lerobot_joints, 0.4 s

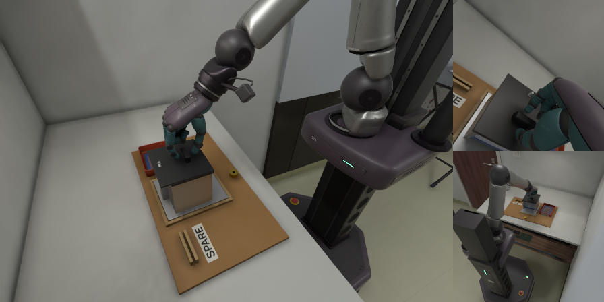R joints 43 17 32 116 -10 11 -3, 521 -86 895, 3 -1 -100, 100 -7 3, 15, tips 15 25 125, 15 68 126, 6 43 74, -10 40 66, -22 39 59. Torso joints 574. Camera 658 313 1240, -40 -66 -63, -87 50 3
{"j1.pos": 43.3, "j2.pos": 16.7, "j3.pos": 32.1, "j4.pos": 116.5, "j5.pos": -10.0, "j6.pos": 11.0, "j7.pos": -2.7, "grip.pos": 16, "thumb_x.pos": 15.1, "thumb_y.pos": 25.3, "thumb_z.pos": 124.5, "index_x.pos": 15.1, "index_y.pos": 68.3, "index_z.pos": 125.7, "middle_x.pos": 6.2, "middle_y.pos": 43.0, "middle_z.pos": 74.0, "ring_x.pos": -10.1, "ring_y.pos": 40.4, "ring_z.pos": 65.7, "little_x.pos": -21.7, "little_y.pos": 39.5, "little_z.pos": 59.0, "t1.pos": 574.0}

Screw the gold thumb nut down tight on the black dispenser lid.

{"j1.pos": 61.7, "j2.pos": 13.0, "j3.pos": 49.0, "j4.pos": 118.0, "j5.pos": 2.0, "j6.pos": 15.8, "j7.pos": -19.2, "grip.pos": 22, "thumb_x.pos": 15.1, "thumb_y.pos": 21.3, "thumb_z.pos": 124.5, "index_x.pos": 15.0, "index_y.pos": 72.3, "index_z.pos": 125.8, "middle_x.pos": 6.3, "middle_y.pos": 43.3, "middle_z.pos": 74.0, "ring_x.pos": -10.2, "ring_y.pos": 40.5, "ring_z.pos": 65.2, "little_x.pos": -21.8, "little_y.pos": 39.6, "little_z.pos": 59.1, "t1.pos": 573.9}
